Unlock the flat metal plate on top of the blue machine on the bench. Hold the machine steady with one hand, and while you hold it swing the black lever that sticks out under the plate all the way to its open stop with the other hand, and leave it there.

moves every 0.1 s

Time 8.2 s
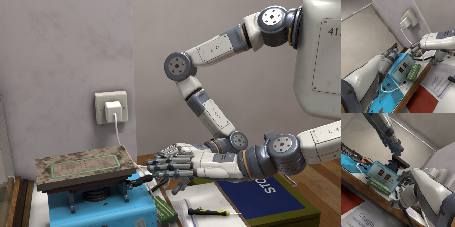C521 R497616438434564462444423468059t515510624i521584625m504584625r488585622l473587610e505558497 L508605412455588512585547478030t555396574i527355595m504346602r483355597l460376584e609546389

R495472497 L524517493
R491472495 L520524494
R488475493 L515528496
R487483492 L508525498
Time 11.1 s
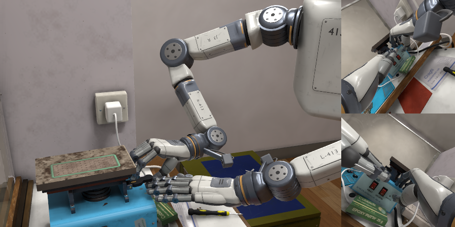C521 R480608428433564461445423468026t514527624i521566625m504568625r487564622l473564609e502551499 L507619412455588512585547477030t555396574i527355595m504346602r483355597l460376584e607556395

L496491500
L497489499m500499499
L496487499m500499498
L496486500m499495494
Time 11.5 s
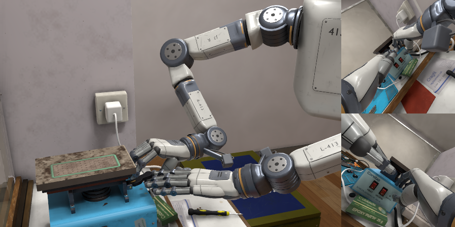C521 R480608428433564461445423468026t514527624i521567625m504568625r487564622l473564609e502551499 L506615411455588512585547477028t555396574i527355595m505350607r483355597l460376584e607553393

L496487499
L497492499m500496495
R497507499 L497494499
hold
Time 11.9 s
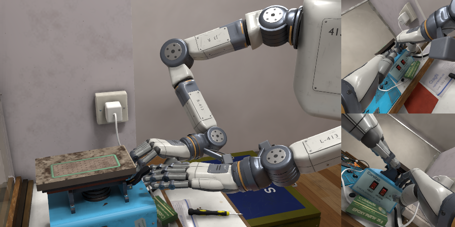C521 R480608428433564461445423468026t514527624i521567625m504568625r487565622l473564609e502551499 L505611411455589512586546477027t555396574i527355595m505352607r483355597l460376584e606550392

L497497500m499494493
Lm498493492
Lm498492491
R497506500t501504500m500498500r501498499 L499498500m498491490
R501504502t501499500i500502500m500502500r500503500l499506501 L504499498m498490489
R506500505t501489501i500511501m500510501r500512500l499515501 L511499496500500501500m498490488
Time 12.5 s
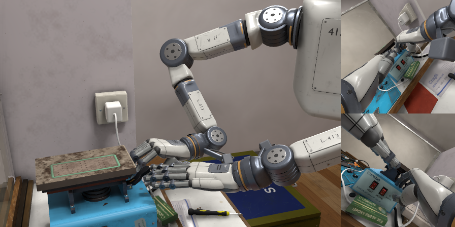C521 R481608429434564461445423468026t515528624i521568625m504569625r487565622l472565610e502551499 L506611411456589512586546477028t555396574i527355595m505350606r483355597l460376584e607549392

R513494509t500481501i500516500m500512500r500516500l500521500 L520498493m498490487
R519487512i500515500m500514500l500516499 L528496492m498491487
R524484514r500511499l501509499 L530495493m499494492
R526484515i500503500 L530495493m501503504
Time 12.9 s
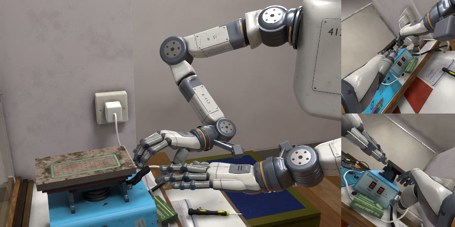C521 R488604433434564461445423467060t514510625i521585626m504584625r487582622l472587610e502549502 L517609408455588512585547477033t555396574i527355595m503340592r483355597l460376584e618549385

R526484515 L529492493m501506509
R525485515r500501500 L527489493
R521488513 L521490495m501503504
R515492509 L515493496
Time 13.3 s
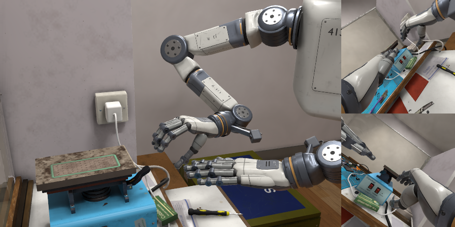C521 R499597440434564461445423467062t514509625i521586626m504586625r487586621l472588609e503549505 L528605405454588512585547477030t555396574i527355595m504346601r483355597l460376584e630546379

R508496504 L508496498
hold
hold
hold
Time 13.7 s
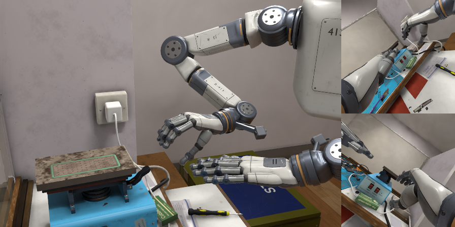C521 R501596441434564461445423467062t514509625i521586626m504586625r487586621l472588609e503549505 L530604404455588512585547477030t555396574i527355595m504347602r483355597l460376584e631545378

hold
hold
hold
hold
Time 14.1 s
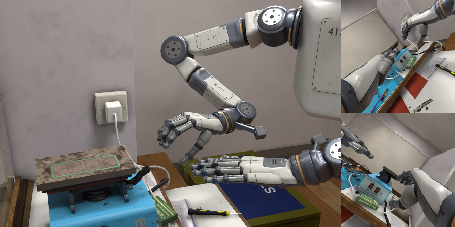C521 R501596441434564461445423468062t514509625i521586626m504586625r487586621l472588609e503549505 L530604404455588512585547477030t555396574i527355595m504347602r483355597l460376584e631545379

hold
hold
hold
hold
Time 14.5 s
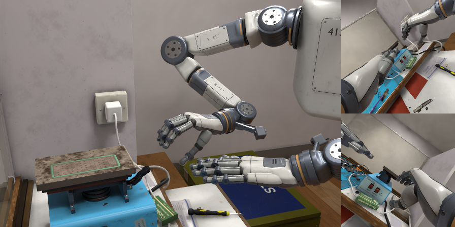C521 R501596441434564461445423468062t514509625i521586626m504586625r487586621l472588609e503549505 L530604404455588512585547477030t555396574i527355595m504347602r483355597l460376584e631545379

done
